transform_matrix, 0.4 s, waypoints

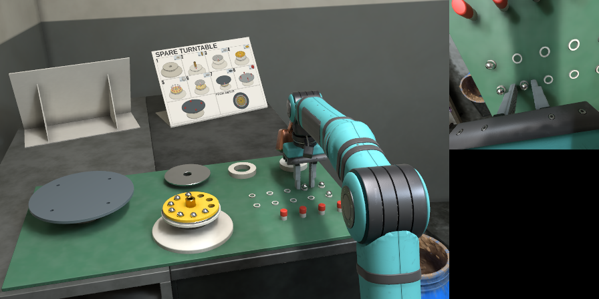R 785 -218 28, 0 0 -100, 19 98 0, 30. Camera -316 416 701, 86 -31 -41, -37 -93 -5
matrix: -0.981 0.193 -0.003 0.785 0.193 0.981 0.000 -0.218 0.002 -0.001 -1.000 0.028; gripper: 0.030

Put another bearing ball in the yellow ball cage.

matrix: -0.981 0.193 -0.003 0.785 0.193 0.981 0.000 -0.218 0.003 -0.001 -1.000 0.027; gripper: 0.000
